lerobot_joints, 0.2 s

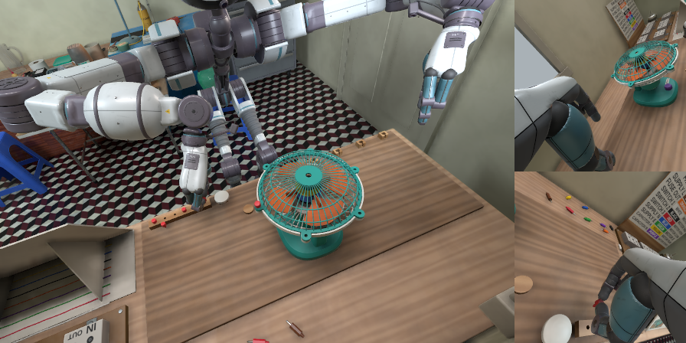R joints 147 55 -110 131 60 -97 100, 650 -252 878, -5 -16 -99, 88 -48 3, 0, tips 24 43 133, 27 70 135, 9 55 79. L joints 149 67 -96 98 112 -57 -16, 782 319 1062, 12 -12 -99, -70 70 -17, 38, tips 22 -18 153, 22 -98 155, 9 -54 92. Torso joints 270. Base. Camera 1143 -180 1454, -67 14 -73, 35 93 -13
{"right_j1.pos": 146.9, "right_j2.pos": 55.0, "right_j3.pos": -110.4, "right_j4.pos": 130.6, "right_j5.pos": 60.3, "right_j6.pos": -96.8, "right_j7.pos": 99.9, "right_grip.pos": 0, "right_thumb_x.pos": 24.0, "right_thumb_y.pos": 43.0, "right_thumb_z.pos": 133.0, "right_index_x.pos": 27.2, "right_index_y.pos": 69.7, "right_index_z.pos": 135.3, "right_middle_x.pos": 9.0, "right_middle_y.pos": 55.2, "right_middle_z.pos": 78.7, "left_j1.pos": 148.9, "left_j2.pos": 66.9, "left_j3.pos": -96.3, "left_j4.pos": 97.9, "left_j5.pos": 112.3, "left_j6.pos": -57.4, "left_j7.pos": -15.6, "left_grip.pos": 32, "left_thumb_x.pos": 21.6, "left_thumb_y.pos": -17.6, "left_thumb_z.pos": 153.1, "left_index_x.pos": 21.5, "left_index_y.pos": -98.1, "left_index_z.pos": 154.7, "left_middle_x.pos": 8.9, "left_middle_y.pos": -54.2, "left_middle_z.pos": 92.4, "t1.pos": 270.4, "forward.pos": 0.0, "left.pos": 0.0, "turn_left.pos": 0.0}

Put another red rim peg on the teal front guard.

{"right_j1.pos": 149.1, "right_j2.pos": 51.4, "right_j3.pos": -107.4, "right_j4.pos": 128.0, "right_j5.pos": 64.8, "right_j6.pos": -96.8, "right_j7.pos": 97.2, "right_grip.pos": 0, "right_thumb_x.pos": 25.1, "right_thumb_y.pos": 50.8, "right_thumb_z.pos": 129.7, "right_index_x.pos": 28.5, "right_index_y.pos": 62.5, "right_index_z.pos": 131.9, "right_middle_x.pos": 9.0, "right_middle_y.pos": 55.2, "right_middle_z.pos": 78.6, "left_j1.pos": 148.7, "left_j2.pos": 66.9, "left_j3.pos": -96.4, "left_j4.pos": 97.9, "left_j5.pos": 112.3, "left_j6.pos": -57.3, "left_j7.pos": -15.6, "left_grip.pos": 32, "left_thumb_x.pos": 21.8, "left_thumb_y.pos": -17.9, "left_thumb_z.pos": 153.0, "left_index_x.pos": 22.0, "left_index_y.pos": -98.1, "left_index_z.pos": 154.8, "left_middle_x.pos": 8.9, "left_middle_y.pos": -54.2, "left_middle_z.pos": 92.5, "t1.pos": 271.4, "forward.pos": 0.0, "left.pos": 0.1, "turn_left.pos": 0.0}
